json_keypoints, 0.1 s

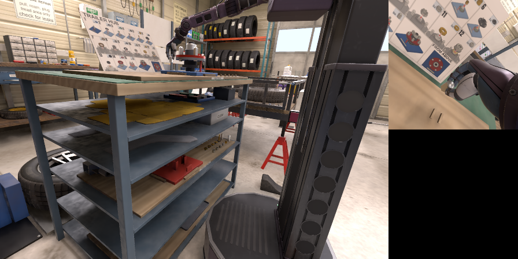R 637 -377 963, 0 0 -100, 97 -25 0, 11, tips 12 26 104, 20 52 106, 5 48 104, -8 35 47, -18 35 43. Base. Camera 131 707 891, 28 -91 -30, -95 -31 5
{"arm": {"points": [636.5, -376.1, 1082.7, 621.3, -372.8, 962.6, 651.7, -380.6, 962.7], "thumb": [11.9, 25.8, 104.5], "index": [19.8, 51.6, 105.6], "middle": [4.8, 48.1, 104.2], "ring": [-8.2, 35.2, 46.8], "little": [-18.4, 35.4, 42.5]}, "base": [0.0, 0.0, 0.000]}

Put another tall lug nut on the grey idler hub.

{"arm": {"points": [635.9, -376.0, 1110.4, 626.1, -374.1, 990.4, 645.4, -379.1, 990.4], "thumb": [14.0, 38.4, 100.4], "index": [18.3, 41.8, 102.9], "middle": [4.5, 45.8, 103.1], "ring": [-8.3, 35.4, 46.7], "little": [-18.1, 35.4, 42.4]}}
